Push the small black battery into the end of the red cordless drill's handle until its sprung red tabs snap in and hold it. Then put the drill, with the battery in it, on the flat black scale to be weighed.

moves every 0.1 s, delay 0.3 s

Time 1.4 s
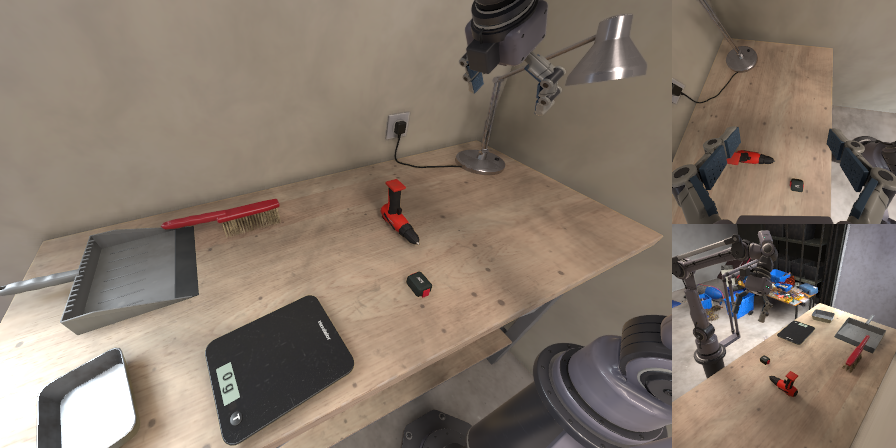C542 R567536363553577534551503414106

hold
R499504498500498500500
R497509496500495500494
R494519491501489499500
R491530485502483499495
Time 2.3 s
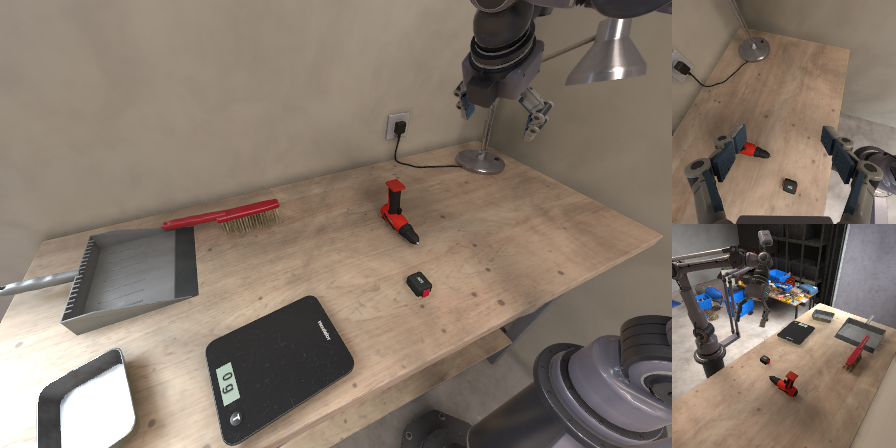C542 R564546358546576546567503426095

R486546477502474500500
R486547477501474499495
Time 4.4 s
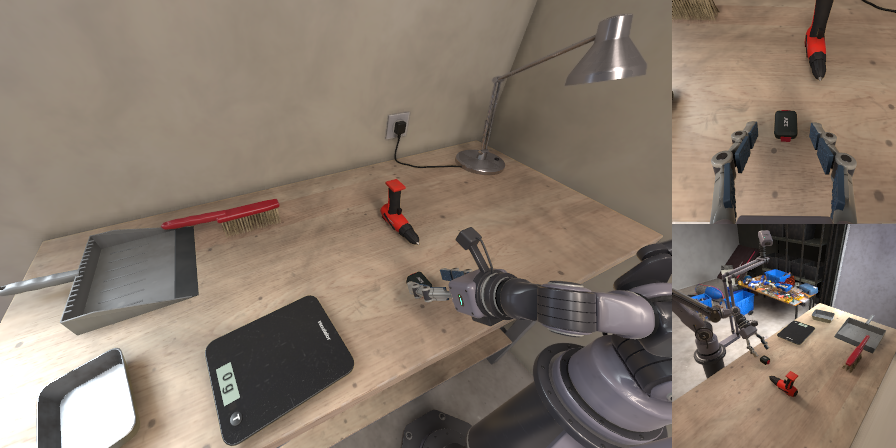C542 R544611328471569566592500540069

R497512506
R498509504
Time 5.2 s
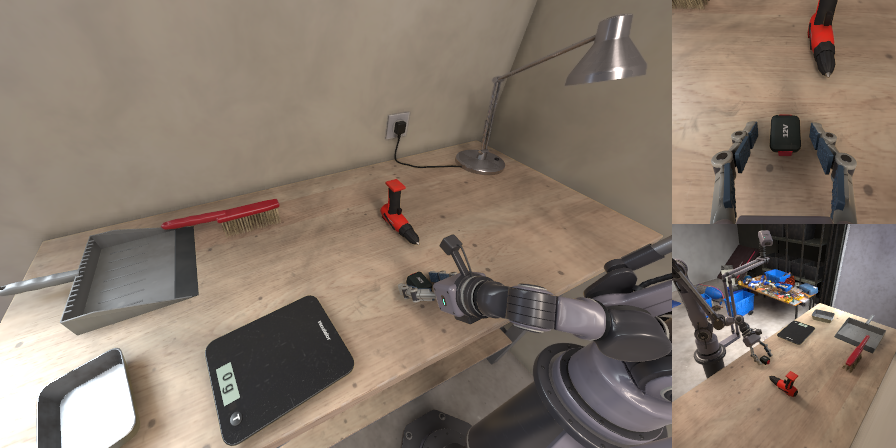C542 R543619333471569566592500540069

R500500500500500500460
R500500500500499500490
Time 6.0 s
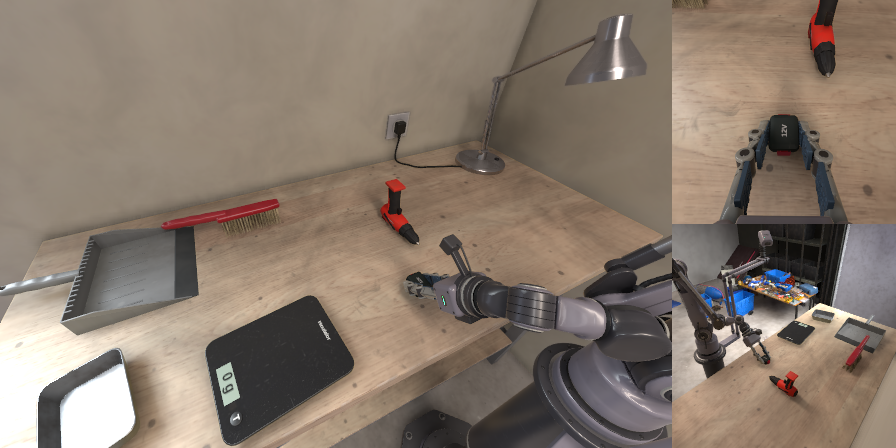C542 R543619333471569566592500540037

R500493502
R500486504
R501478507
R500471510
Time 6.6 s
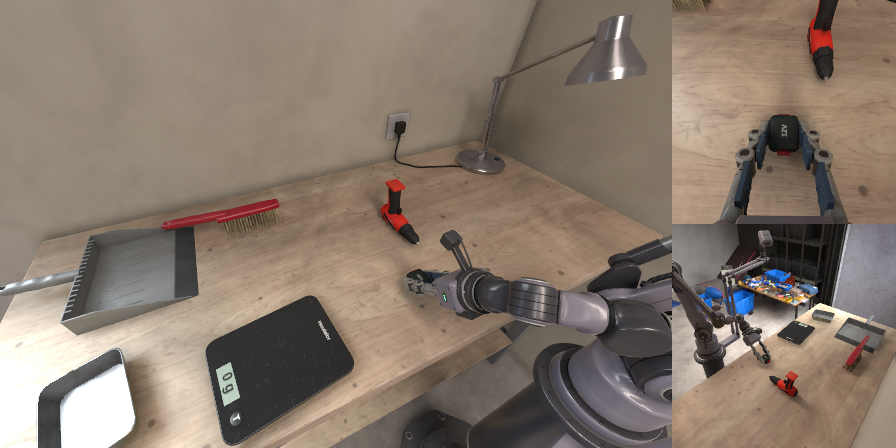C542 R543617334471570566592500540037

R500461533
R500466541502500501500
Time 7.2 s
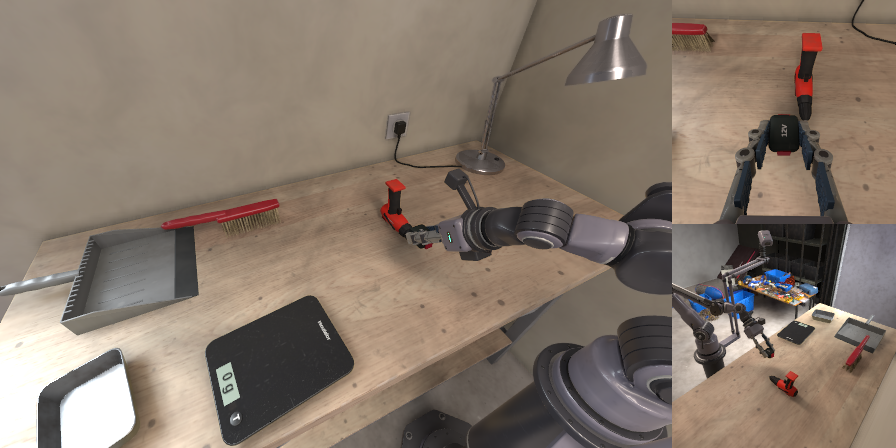C542 R542595349471569566591500540037

R499487539501500501500
R500491527
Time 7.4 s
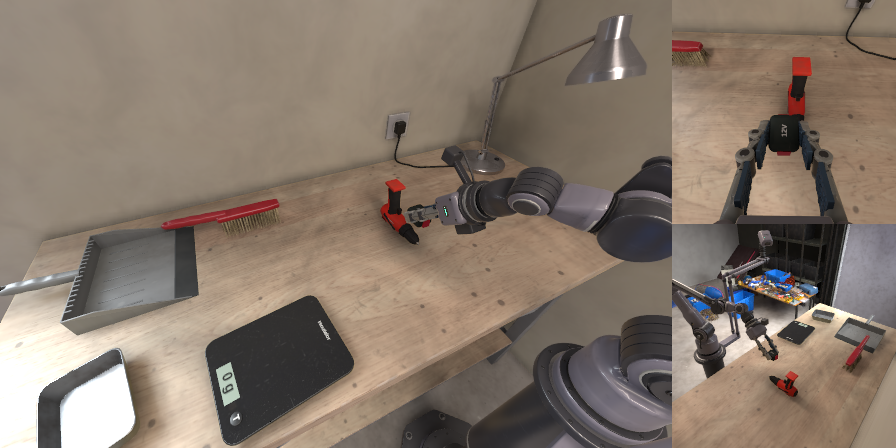C542 R543590360470569566591500540037

R500495515501500500500
R499498506
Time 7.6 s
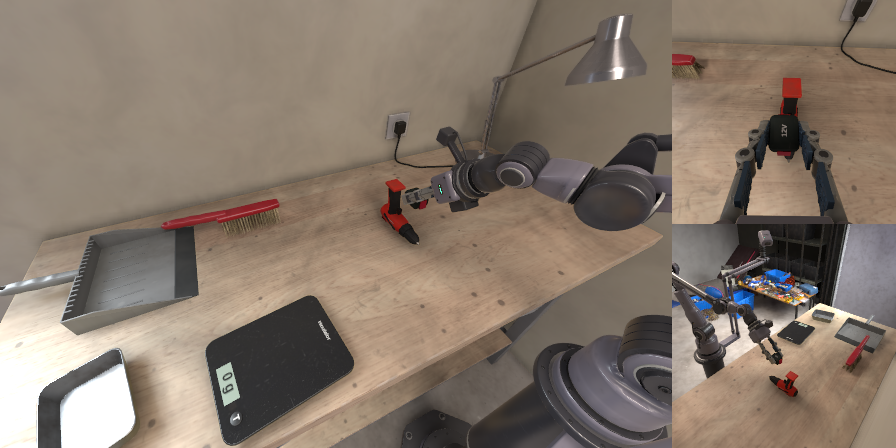C542 R542587370471569567591500541037

hold
hold
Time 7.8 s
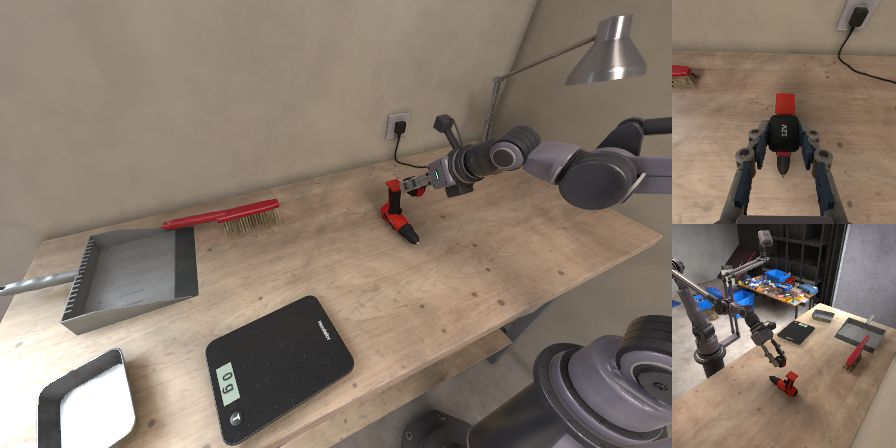C542 R543585377470568567591501541037

hold
hold
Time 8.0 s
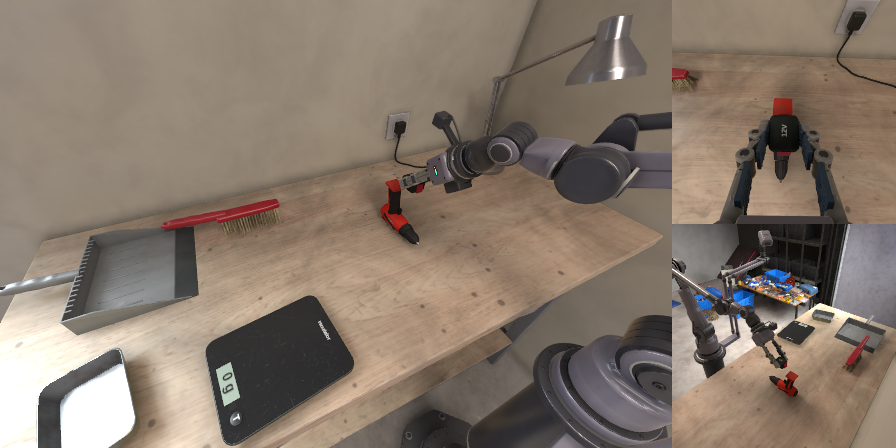C542 R542584378470568567591500541037

R498501504
R495502511
R490503520500501500500
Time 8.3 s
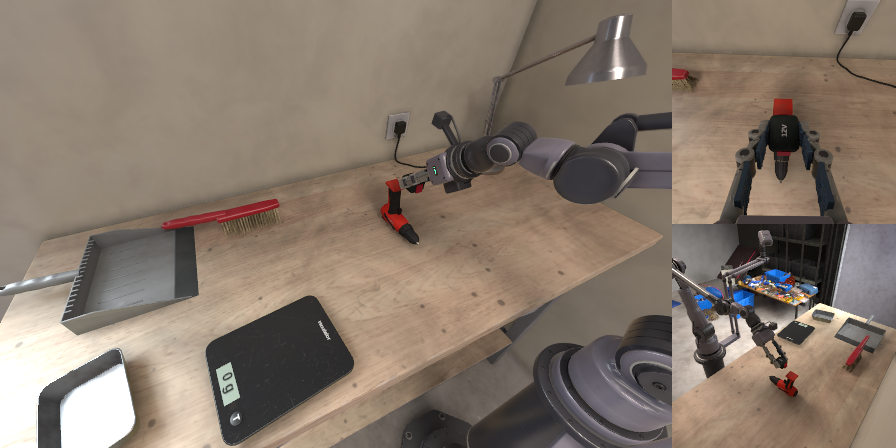C542 R542584378470568567591500541037

R487505525
R488507523500501500500
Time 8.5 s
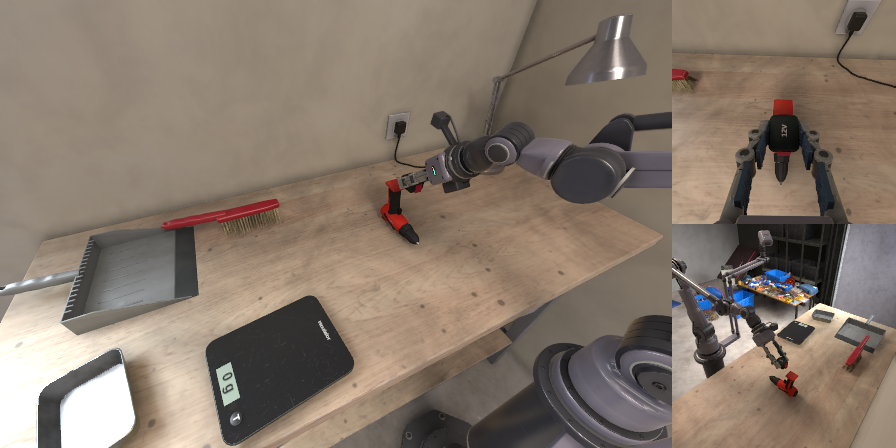C542 R542585380470568567591500541037

R491508518
R496508510
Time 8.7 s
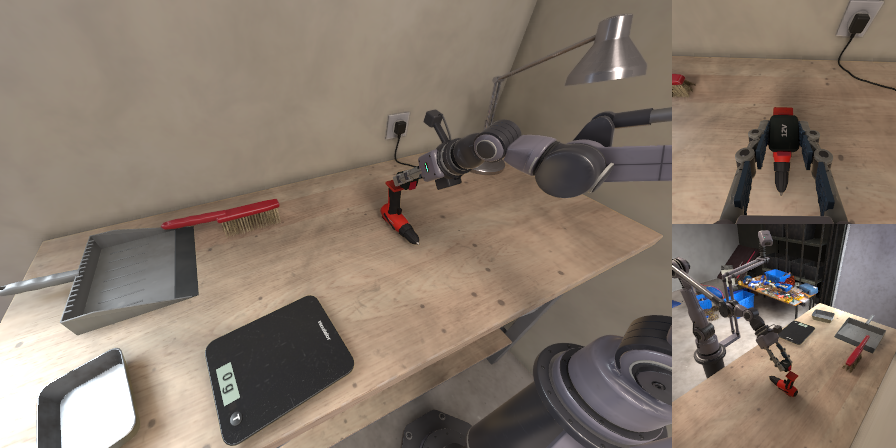C542 R539586384471568568592500540037

R499508503
R500507500
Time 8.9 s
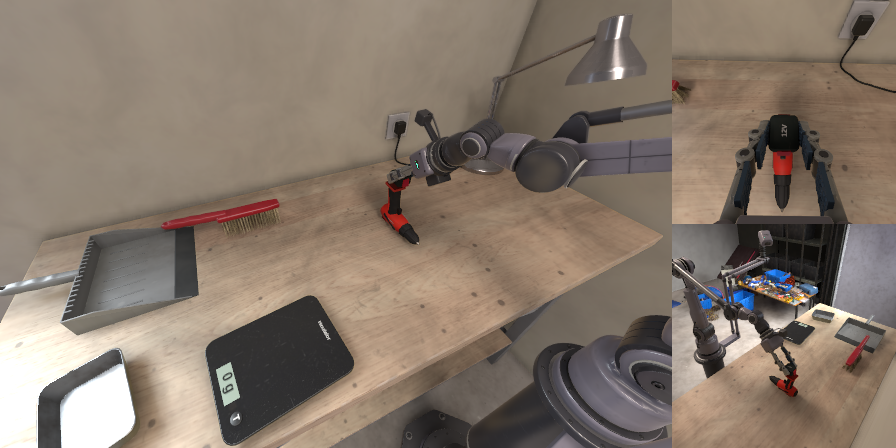C542 R537587389471568568592500539037

R500507499
R500510499
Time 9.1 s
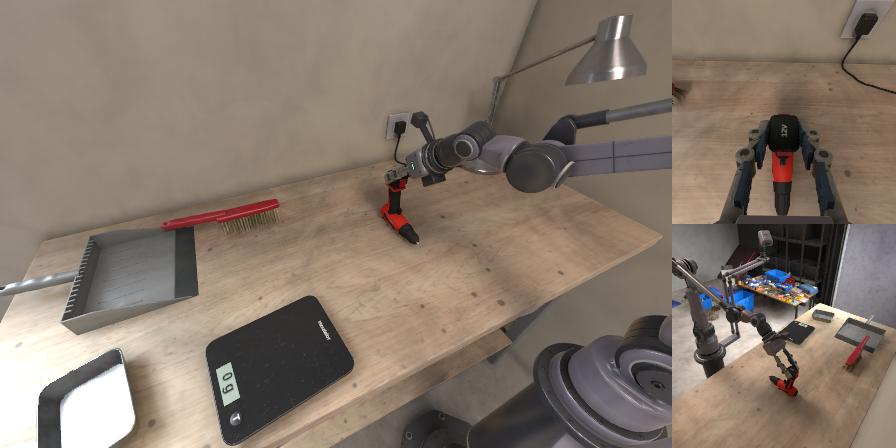C542 R536589391471568568592500539037

R500513499
hold
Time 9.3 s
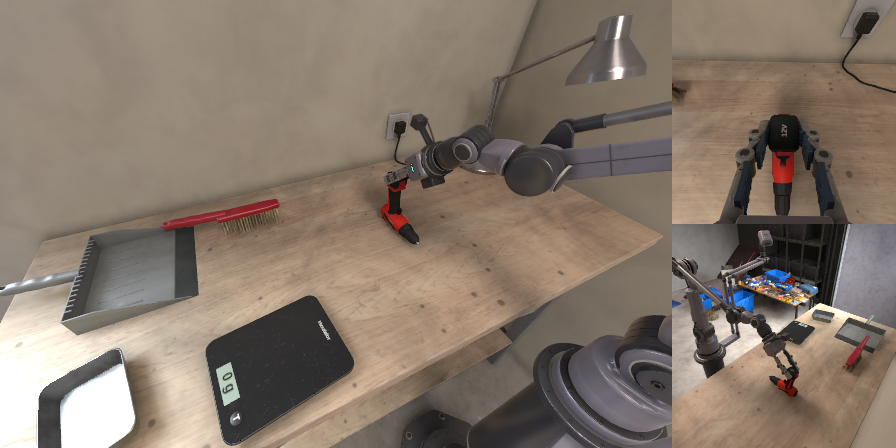C542 R536590391471567568592500539037

hold
R500510500
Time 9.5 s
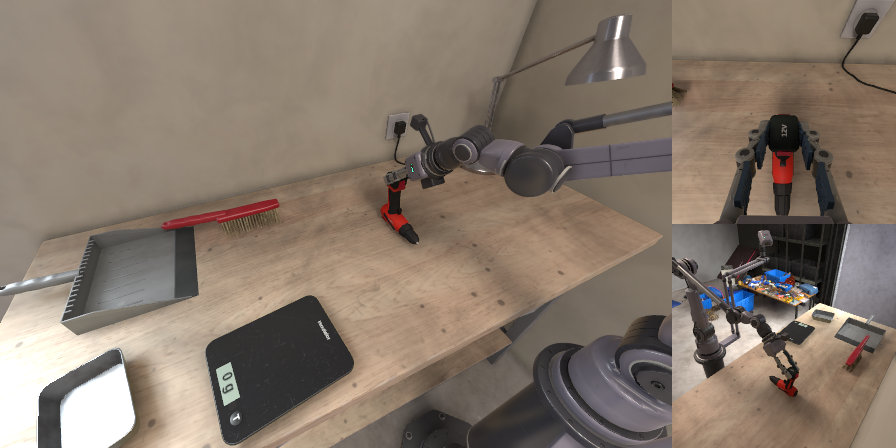C542 R536590391471567568592500539037

R500507500
R500502500
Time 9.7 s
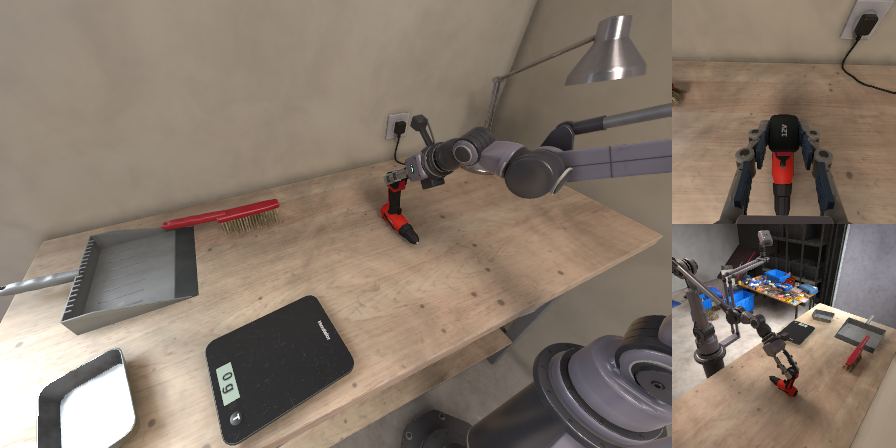C542 R536590391471566569592500539037

R500497499
R500493499
R500491500
R500493500
hold
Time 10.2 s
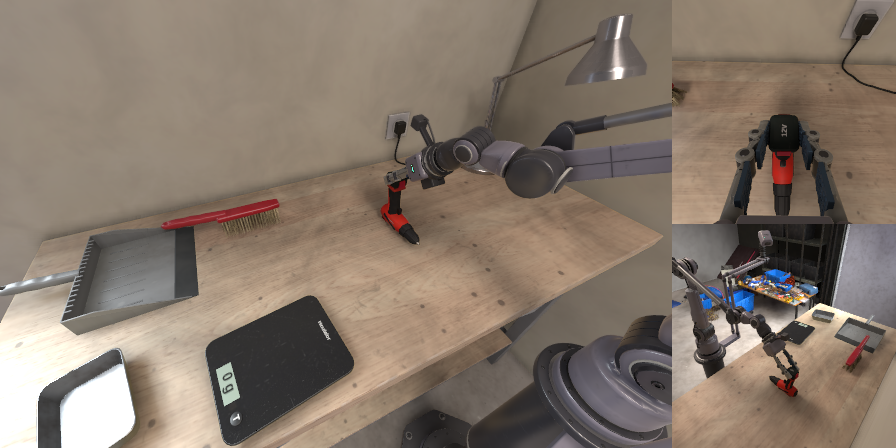C542 R536590391471567568592500539037

hold
hold
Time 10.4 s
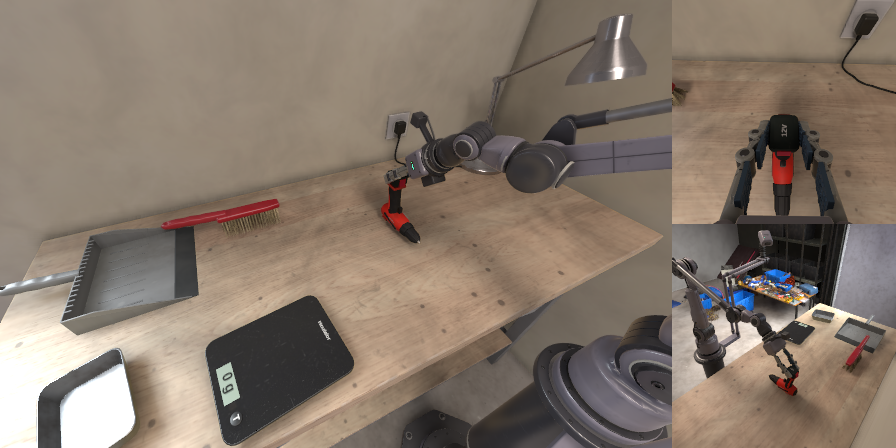C542 R536588391471568568592500539037

R498492497
R496486493
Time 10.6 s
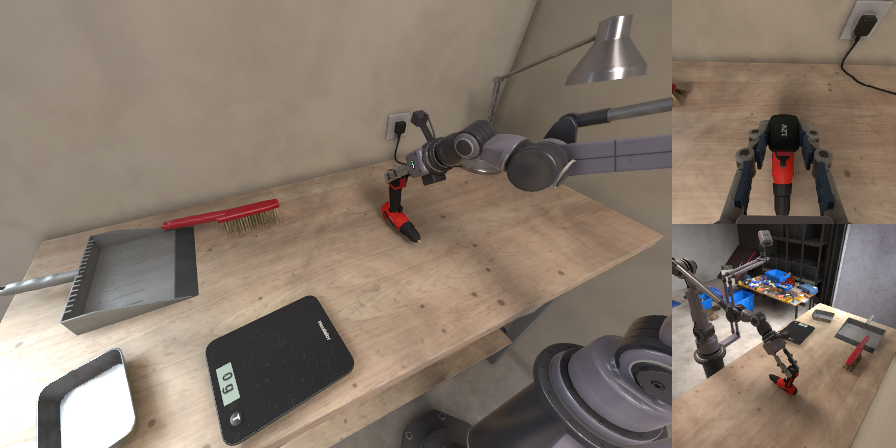C542 R536588391471568568592500539037

R490480485500499500500
R484474477500498500500
R477478469500495500500
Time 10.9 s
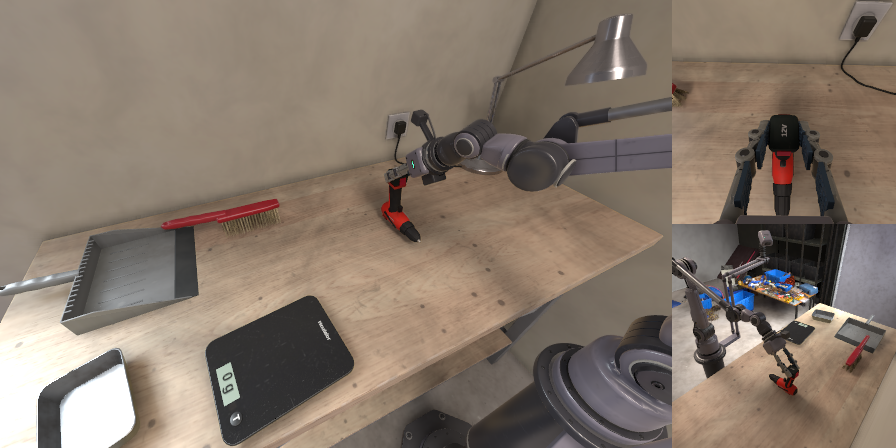C542 R536587390471567568592500539037

R473487463500492500500
R470494459500490501500
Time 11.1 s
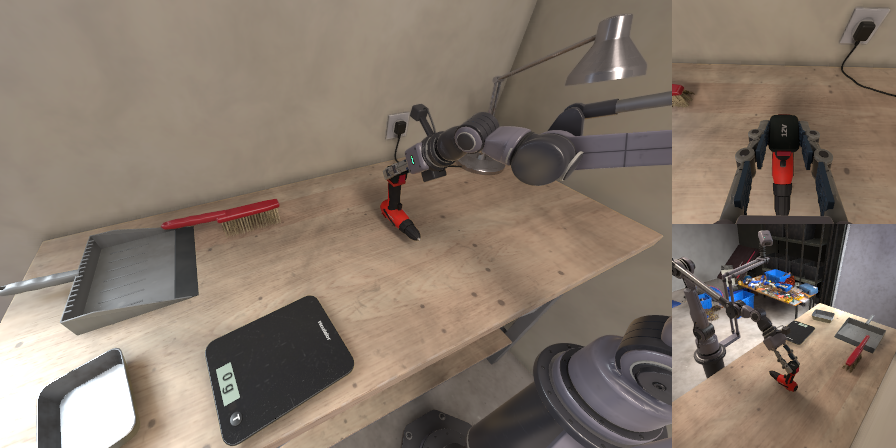C542 R534583388471568568592500540037

R469497458500490500500
R468498458500489500500
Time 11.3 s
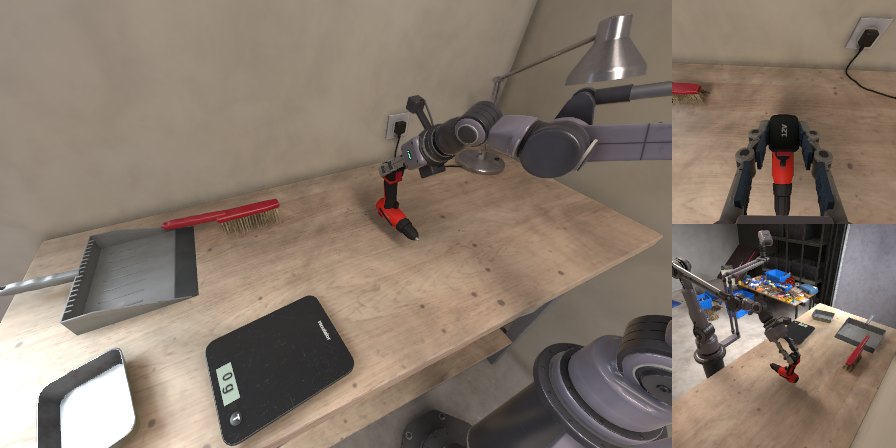C542 R529578381469568567590499543037

R468498458499489500500
R469498457499489500500
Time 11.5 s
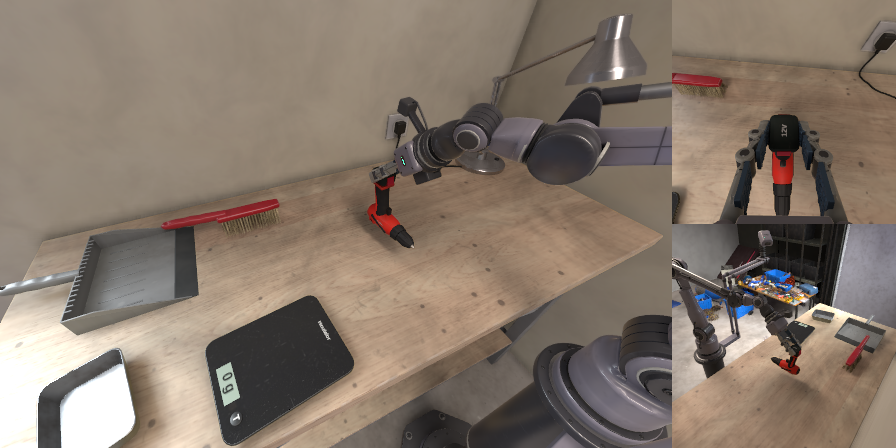C542 R523577373464567565587500549037

R469498458500489500500
R468499457500489500500
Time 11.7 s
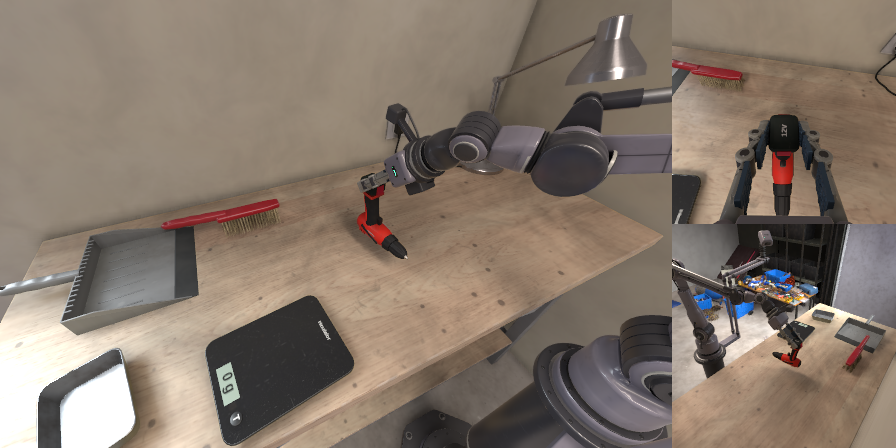C542 R516577364459567562583499555037

R468499457499489500500
R469498458499489500500
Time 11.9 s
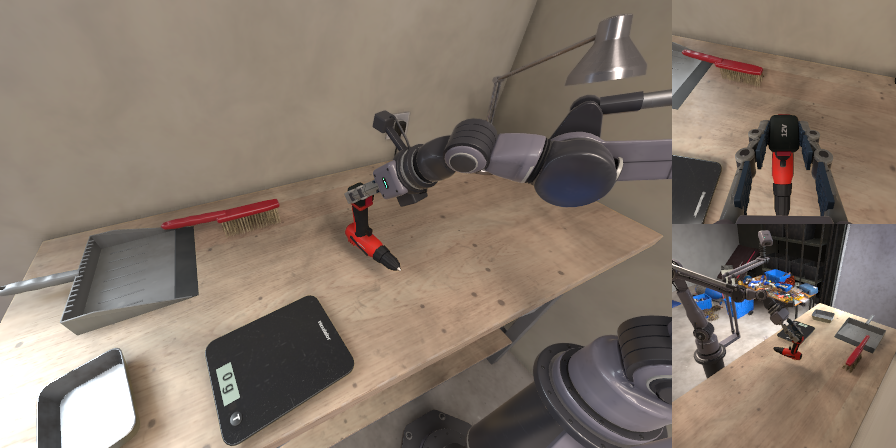C542 R509577355455567558579500562037

R469498458499489500500
R469498458500490500500
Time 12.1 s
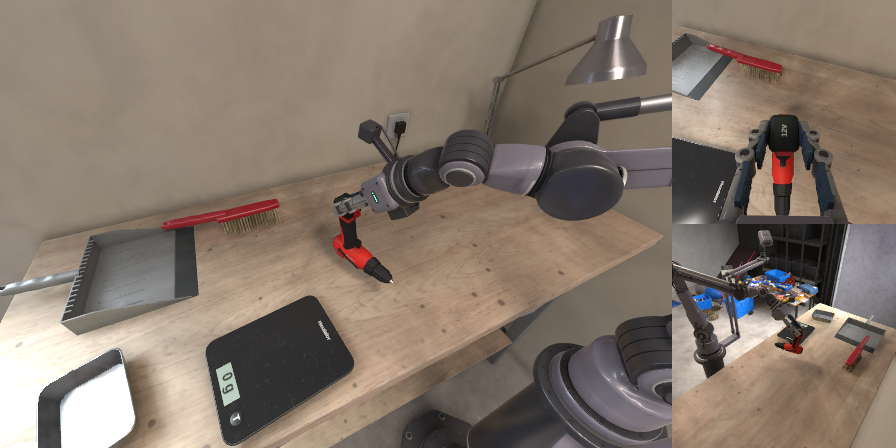C542 R500577343449567554572500569037

R469499457500489500500
R469499458500489500500
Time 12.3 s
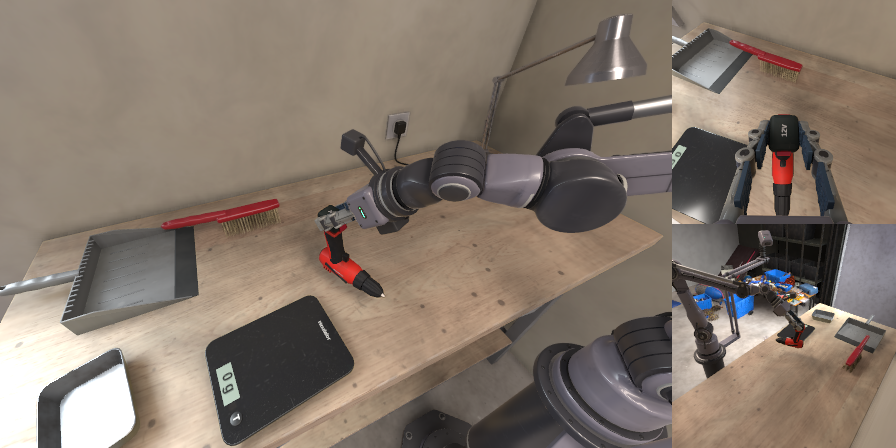C542 R495577337446567550568500574037

R470499458499489499500
R470499458499490499500
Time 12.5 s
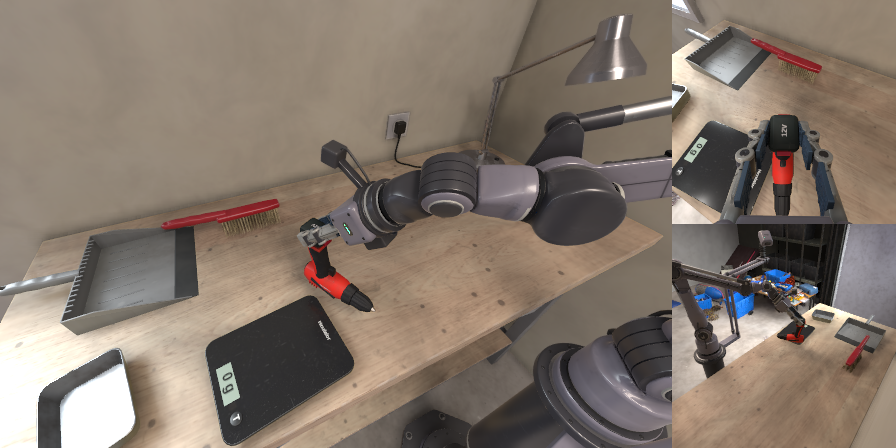C542 R488577328442567546562500579037

R473501462500490500500
R481509473500493500500
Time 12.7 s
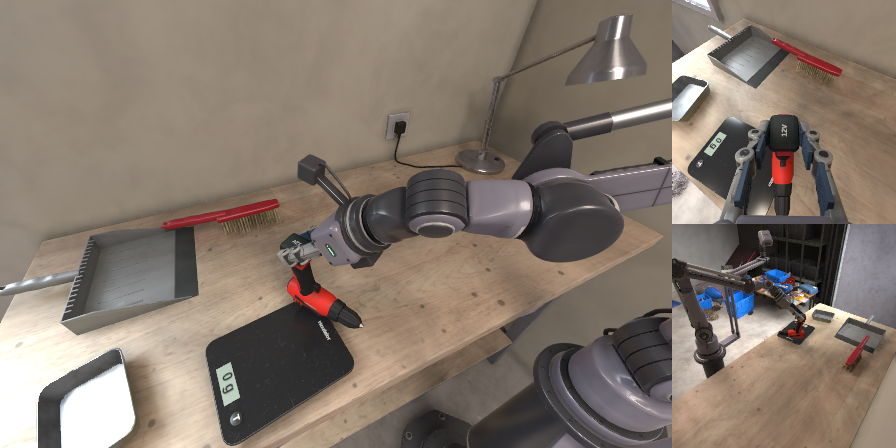C542 R481577319438567541555500583037

R490516486500496500500
R496515495
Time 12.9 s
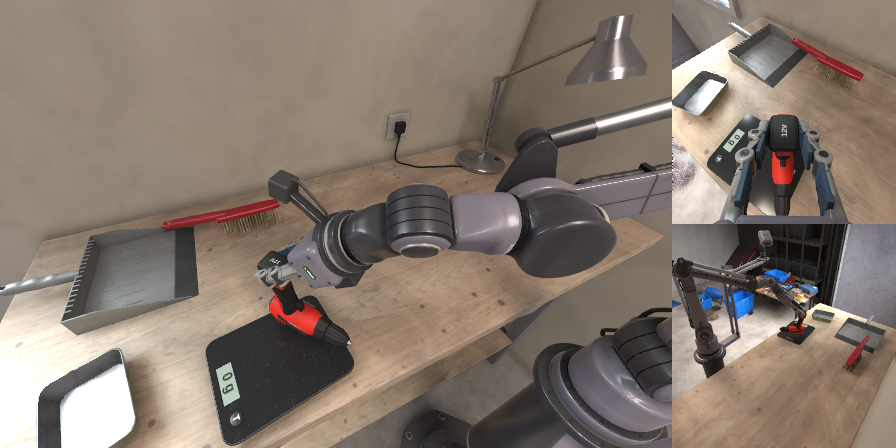C542 R474578310436568536549500587037

R500510499
R501507500499500499500
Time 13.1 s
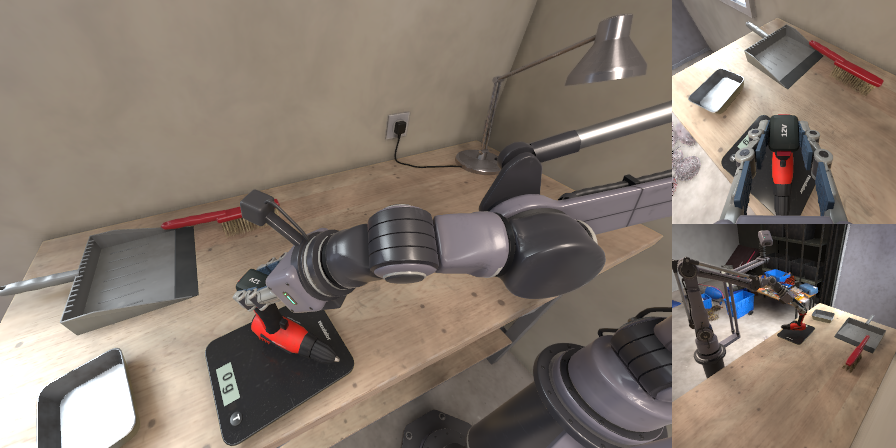C542 R469581302433567532543500590037

R501505500
hold
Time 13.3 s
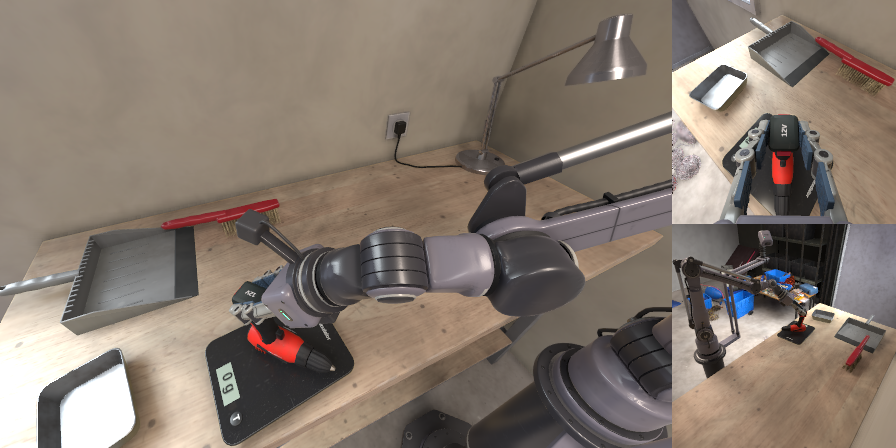C542 R468583302433567532542500591037

hold
hold
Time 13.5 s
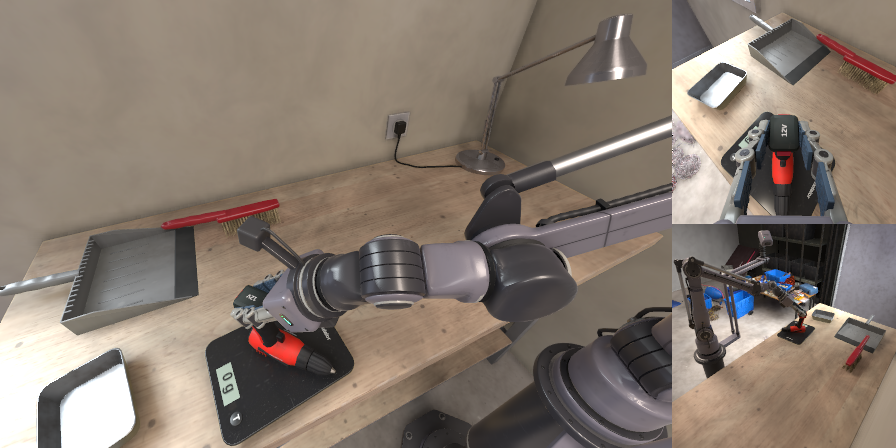C542 R468585302433567531542500591037

R500498500500500500500
hold
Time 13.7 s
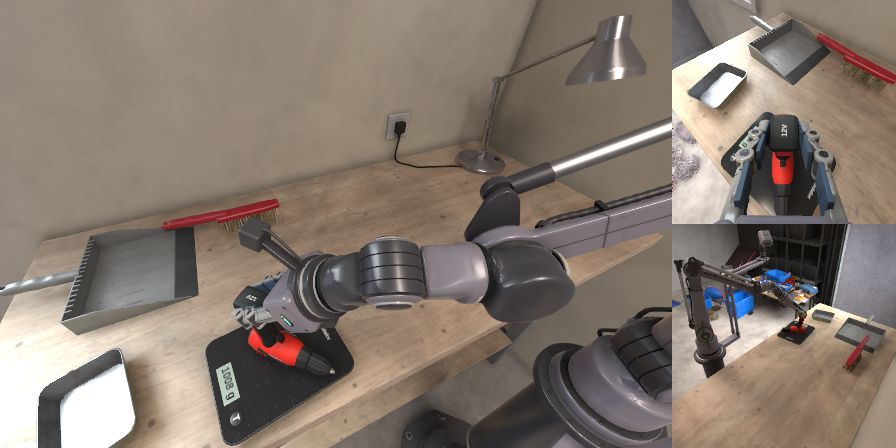C542 R468585302432567532542500591037

hold
R501498500
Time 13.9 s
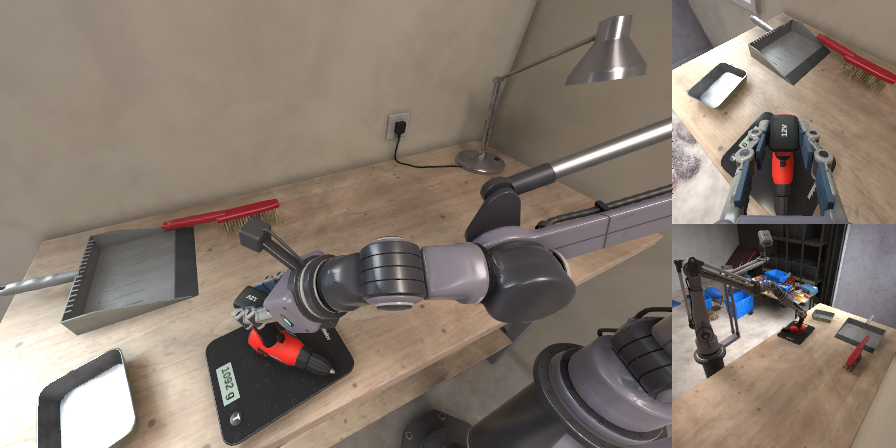C542 R468585302432567532542500591037

hold
R500500500500500500535
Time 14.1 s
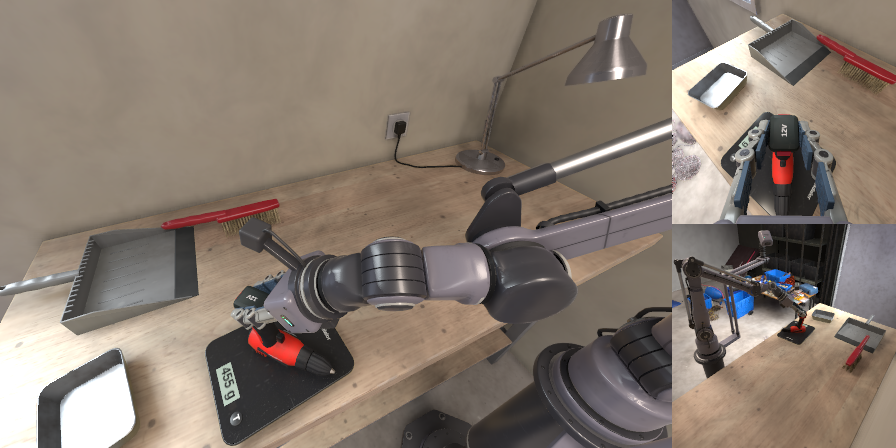C542 R468585302432566532542500591037

hold
hold
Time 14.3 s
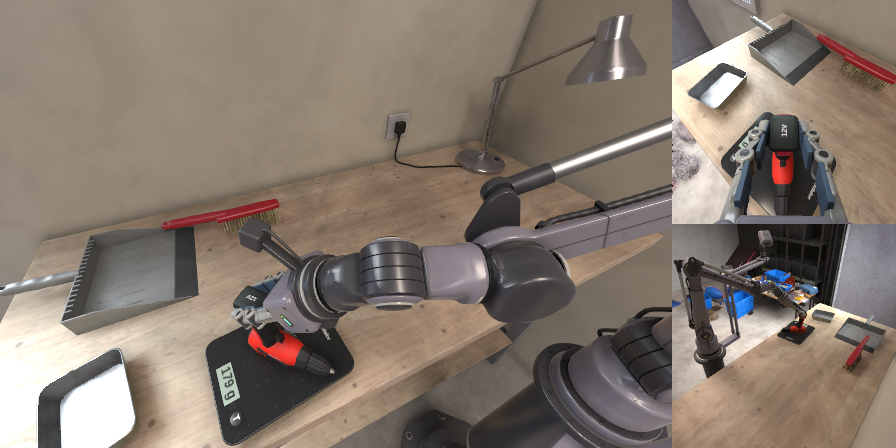C542 R468585302432566532542500591037

hold
hold
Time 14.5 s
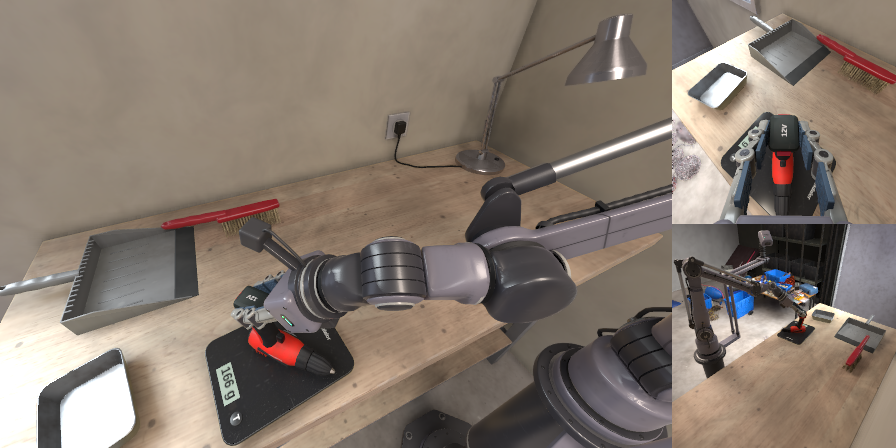C542 R468585302432566532542500591037

hold
R501500500
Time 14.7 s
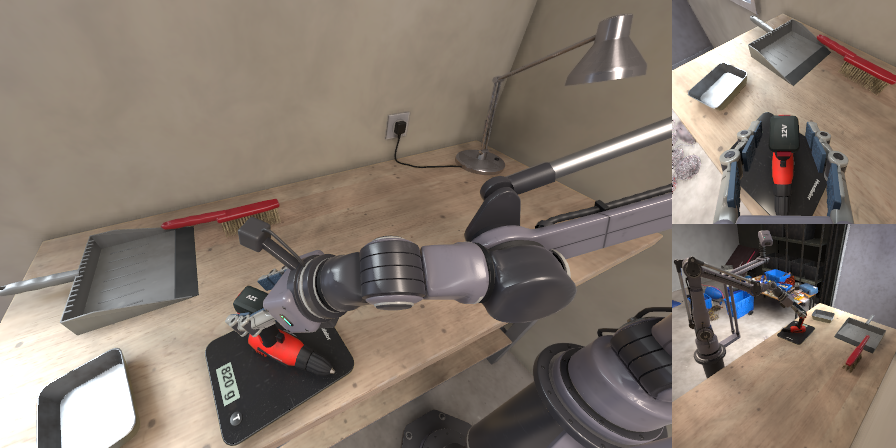C542 R468585302432566532542500591071

R503497499499500498500
R505492498499500497500
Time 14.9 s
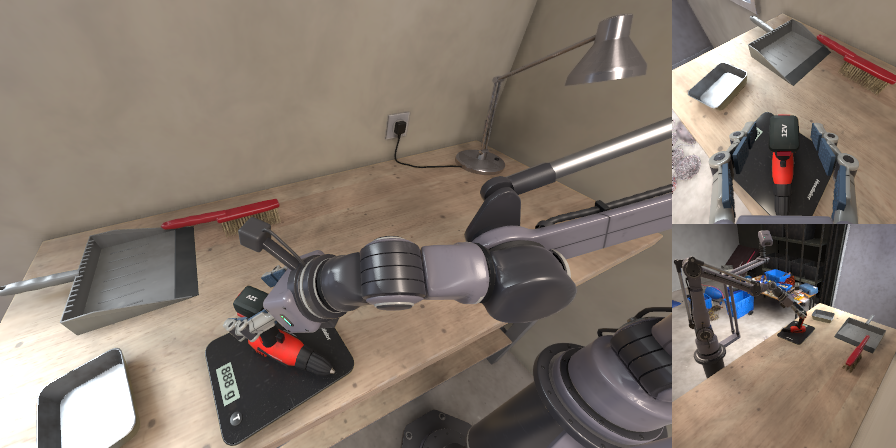C542 R468585302432566532542500591072

R509482497498500496500
R512472495498500496500
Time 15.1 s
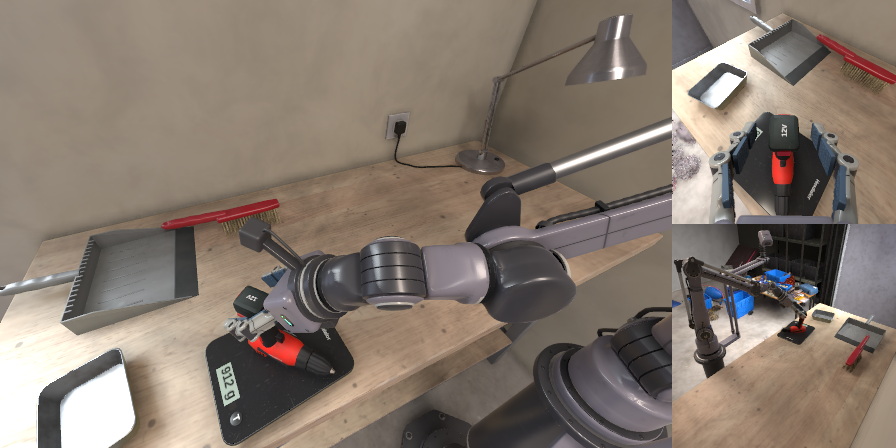C542 R469585302432566532542500591072

R514468494498500495500
R513470494498500495500
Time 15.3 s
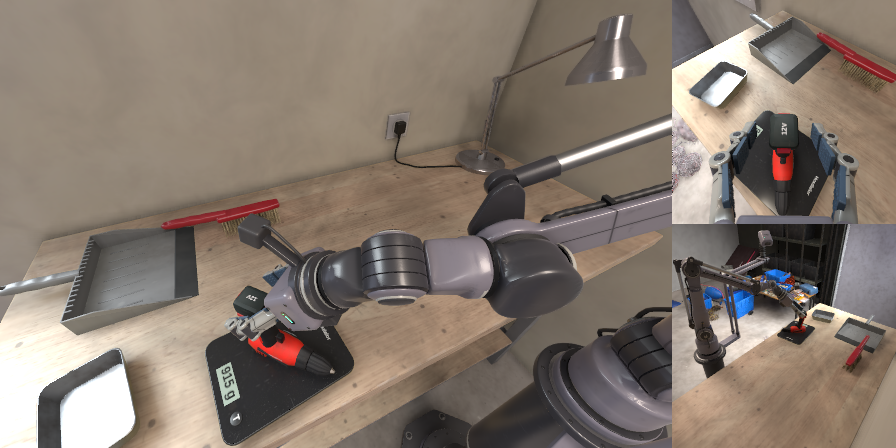C542 R470584301434568531542500591072

R509478496
R505487497499500499500
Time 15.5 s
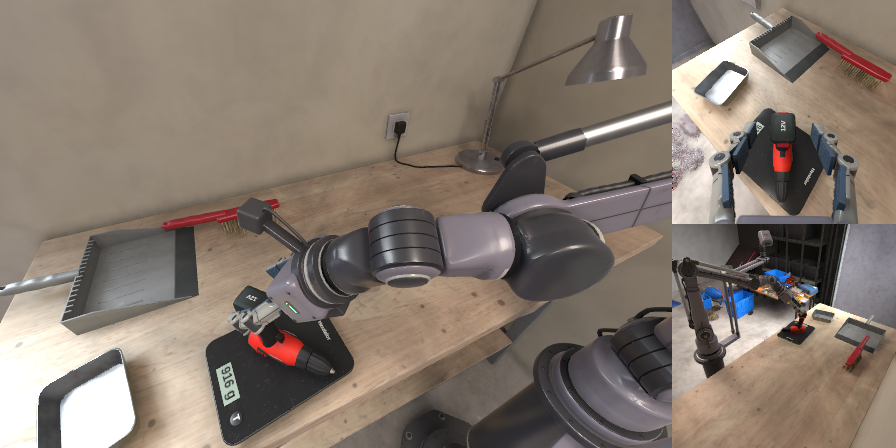C542 R472578300436571530542500591072

R502494499
hold
